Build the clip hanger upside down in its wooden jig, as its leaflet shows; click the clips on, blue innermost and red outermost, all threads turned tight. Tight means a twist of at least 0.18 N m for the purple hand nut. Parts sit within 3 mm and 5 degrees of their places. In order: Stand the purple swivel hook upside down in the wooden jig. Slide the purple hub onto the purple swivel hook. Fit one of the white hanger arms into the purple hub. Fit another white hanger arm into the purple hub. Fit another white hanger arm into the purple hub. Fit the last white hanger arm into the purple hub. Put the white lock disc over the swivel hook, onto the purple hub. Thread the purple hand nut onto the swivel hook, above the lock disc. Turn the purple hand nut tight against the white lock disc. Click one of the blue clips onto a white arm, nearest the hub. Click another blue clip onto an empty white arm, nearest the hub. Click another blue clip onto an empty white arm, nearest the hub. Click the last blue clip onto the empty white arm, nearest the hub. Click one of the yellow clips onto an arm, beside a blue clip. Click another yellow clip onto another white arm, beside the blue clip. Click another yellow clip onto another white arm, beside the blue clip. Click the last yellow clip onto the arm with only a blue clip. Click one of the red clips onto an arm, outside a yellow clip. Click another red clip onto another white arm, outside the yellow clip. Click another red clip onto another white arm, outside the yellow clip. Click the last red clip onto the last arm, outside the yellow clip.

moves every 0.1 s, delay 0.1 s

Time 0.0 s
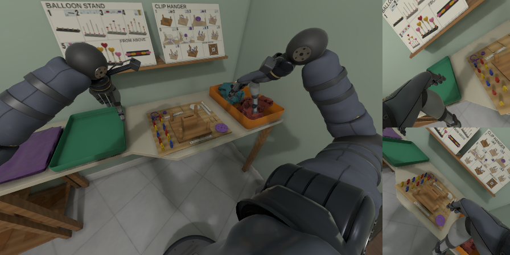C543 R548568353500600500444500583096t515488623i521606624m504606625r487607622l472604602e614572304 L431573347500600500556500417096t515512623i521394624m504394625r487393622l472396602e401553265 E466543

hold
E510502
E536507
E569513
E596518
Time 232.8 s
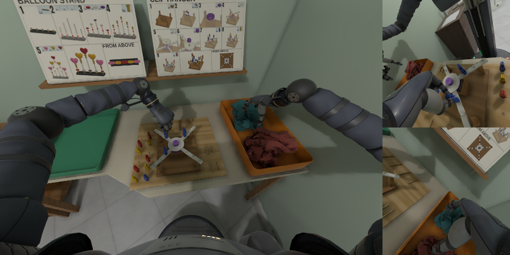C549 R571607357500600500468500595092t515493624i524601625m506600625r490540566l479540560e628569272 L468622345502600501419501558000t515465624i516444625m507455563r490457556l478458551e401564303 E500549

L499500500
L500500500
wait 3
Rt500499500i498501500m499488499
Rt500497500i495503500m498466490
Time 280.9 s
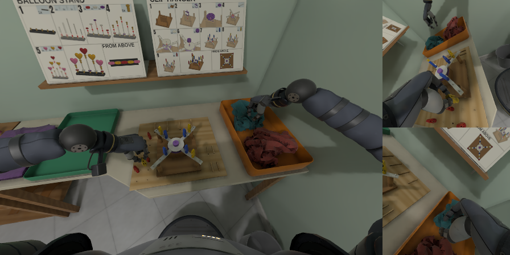C549 R571607357500600500468500595007t515531625i516563626m506544574r490540566l479539560e629569271 L453617308499600499420499440000t515464624i516444626m507456563r490459557l478458552e364555253 E500549

L530491515501476499500e518507544
Re500501500 L521506510501483499500e516509532
L511510505500491499500
hold
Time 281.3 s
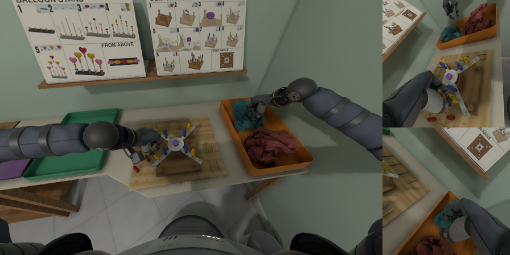C549 R571607357500600500468500595007t515531625i516563626m506544574r490540566l479539560e628569271 L464615313500600500441500419000t515464625i516444626m507455563r490458556l478459551e371556271 E500549

hold
hold
hold
hold
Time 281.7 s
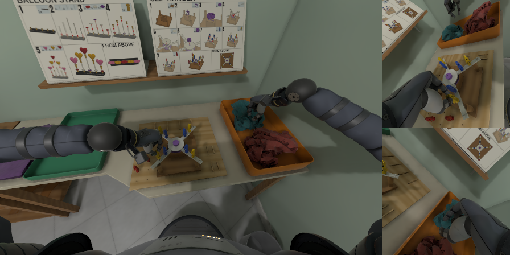C549 R571607357500600500468500595007t515531625i516563626m506544574r490540566l479539560e629569271 L464616314500600500443500418000t515464625i516444626m507455563r490458556l478459551e372557273 E500549

L500501500
L500503500501500500500
L499505501502501500500
L499505501502501499500
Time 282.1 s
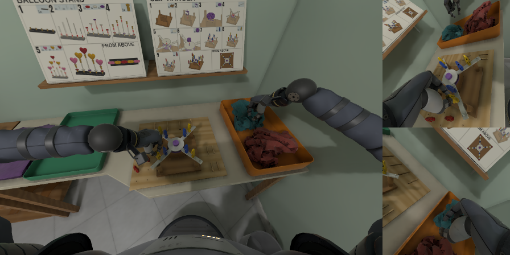C549 R571607357500600500468500595007t515531625i516563626m506544574r490540566l479539560e629569271 L465617314500600501442501418000t515464625i516444626m507455563r490458556l478459551e372557273 E500549

L499505501
L500506500501500499500
L500506500
L500505500
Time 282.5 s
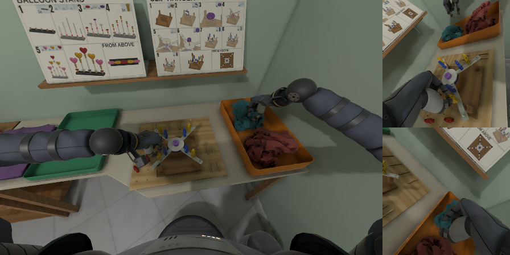C549 R571607357500600500468500595007t515531625i516563626m506544574r490540566l479539560e629569271 L464619314502600502442503419000t515464625i516444626m507455563r490458556l478459551e372559272 E500549

L500505500
hold
hold
hold
